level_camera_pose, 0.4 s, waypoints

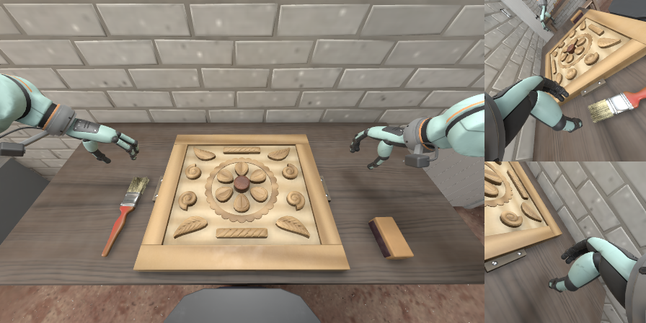R 308 343 285, 0 100 0, -32 0 95, 44, tips 13 11 105, 17 67 106, 3 67 106. L -311 343 282, 0 100 -1, -97 0 -26, 48, tips 12 -9 104, 18 -69 106, 3 -70 105. Base. Head 0 40. Camera 453, 0 79 62, 100 0 0
R577586321500600500468500595044t500500500i500500500m500500500 L422586320500600499403500474048t500500500i500500500m500500500 B500500500 E500500

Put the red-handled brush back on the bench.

done
